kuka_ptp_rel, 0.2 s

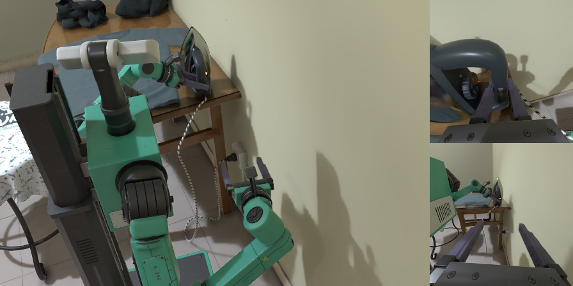R joints -8 31 12 126 -67 81 -56, 318 -69 862, 8 99 -14, 100 -9 -5, 80. L joints -49 22 76 129 -98 62 -39, 332 451 793, 83 12 -55, -1 -97 -24, 26. Torso joints 518. Camera 114 -929 1661, 13 77 -63, 97 -24 -10

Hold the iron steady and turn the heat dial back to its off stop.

R: PTP_REL {A1 1.17, A2 -0.91, A3 -4.70, A4 1.42, A5 -3.53, A6 -3.35, A7 0.75}
R: GRIP(76.0)
L: PTP_REL {A1 0.01, A2 -0.09, A3 0.00, A4 -0.02, A5 0.06, A6 -0.04, A7 -0.15}
L: GRIP(47.9)
